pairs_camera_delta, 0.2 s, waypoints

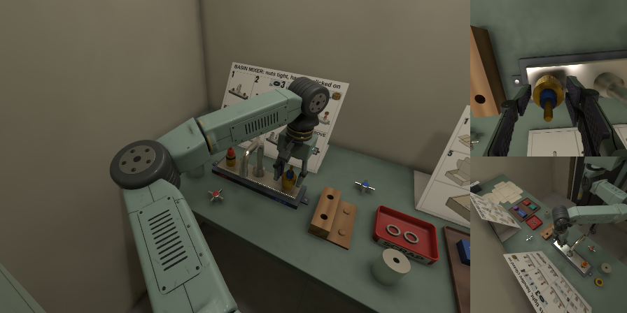R 156 58 639, 0 77 64, -81 -38 45, 51. Base. Head 31 40. Camera 524, 0 -77 -64

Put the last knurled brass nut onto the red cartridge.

position x=+0 y=-15 z=-13 rotation rx=+0.0 ry=-0.3 rz=-0.1 grip=+4 | base forward=+0 left=+0 turn_left=+0.0
